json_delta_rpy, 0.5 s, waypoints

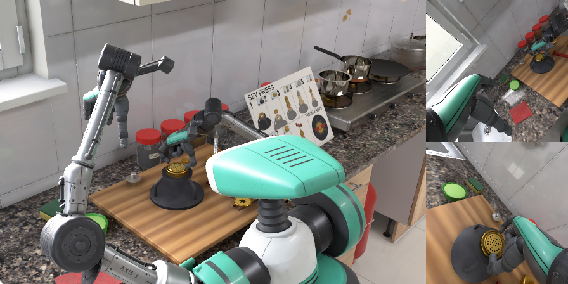R 573 -159 148, -2 1 -100, 93 37 -1, 33, tips 16 14 110, 16 79 109, 6 45 63, -9 42 57, -22 42 51. L 402 181 444, 0 -1 -100, -96 29 -1, 96, tips 15 12 123, 21 -106 124, 4 -106 125, -13 -107 122, -28 -104 102. Base. Camera -456 780 972, 61 -64 -47, -71 -70 4

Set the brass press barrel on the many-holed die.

{"right": {"position": {"x": 0.4, "y": 0.8, "z": 44.2}, "grip": 0.44, "thumb": {"thumb_x": -0.7, "thumb_y": -6.4, "thumb_z": 7.5}, "index": {"index_x": -0.3, "index_y": 5.7, "index_z": 10.5}, "middle": {"middle_x": 0.0, "middle_y": -1.9, "middle_z": 11.1}, "ring": {"ring_x": 0.0, "ring_y": -2.9, "ring_z": 7.2}, "little": {"little_x": 1.3, "little_y": -2.8, "little_z": 8.1}}, "left": {"position": {"x": 0.0, "y": 0.0, "z": -0.1}, "rotation": {"roll": 0.0, "pitch": 0.0, "yaw": 0.1}}, "base": {"forward": 0.1, "left": 0.0, "turn_left": 0.0}}
